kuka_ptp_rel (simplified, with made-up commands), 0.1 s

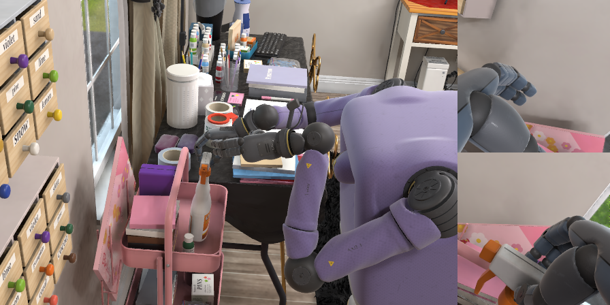R joints 57 40 -51 119 19 -77 66, 581 -169 969, 37 17 -92, 93 -7 36, 19, tips 17 22 106, 26 57 106, 7 57 106. L joints 56 4 -31 136 5 -109 106, 500 59 1157, 54 -75 -39, -79 -61 8, 83, tips 17 11 104, 26 -92 107, 7 -92 107. Torso joints 295. Camera 479 1273 1817, 3 -87 -50, -100 -6 5

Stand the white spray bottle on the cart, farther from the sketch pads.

R: PTP_REL {A1 -0.14, A2 0.63, A3 0.32, A4 0.11, A5 0.59, A6 0.33, A7 -0.20}
R: GRIP(4.5)
